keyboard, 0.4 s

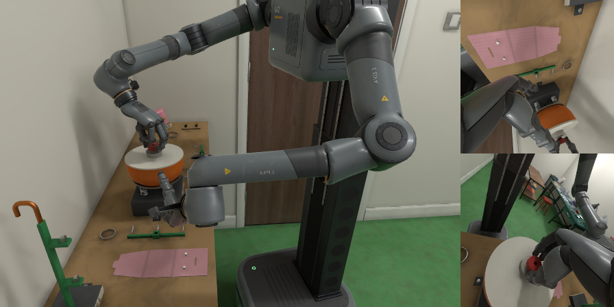R -230 368 804, 0 100 0, 92 0 -40, 32, tips 16 22 123, 26 70 125, 6 71 124, -13 40 67. L -166 429 627, -54 -10 84, 1 -99 -11, 96, tips 17 13 122, 29 -106 123, 6 -107 124, -18 -107 121. Base. Camera 579, 0 44 90, 100 0 0

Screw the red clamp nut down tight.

R> f1 w1 e7 x2 thumb 0 -4 0 index 0 1 0 middle 0 -5 0
